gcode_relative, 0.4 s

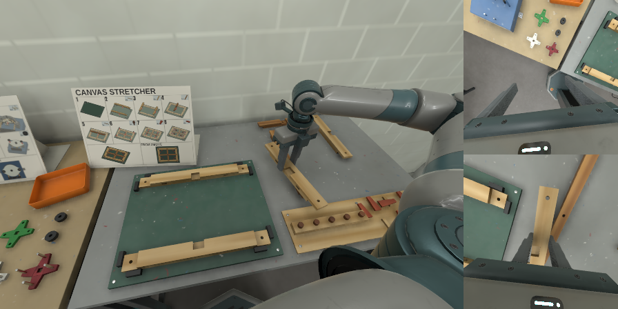R 435 -393 66, -2 0 -100, -3 -100 0, 39. L 340 433 302, 0 0 -100, 28 -96 0, 128. Base. Head -25 46. Camera 126 -34 565, 63 -29 -72, -42 -91 0

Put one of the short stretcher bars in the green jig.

T1 G91 G1 X-7.6 Y95.4 Z-0.2 A-0.1 B0.4 C-8.6 S29.3
T2 G91 G1 X-0.1 Y0.4 Z-0.1
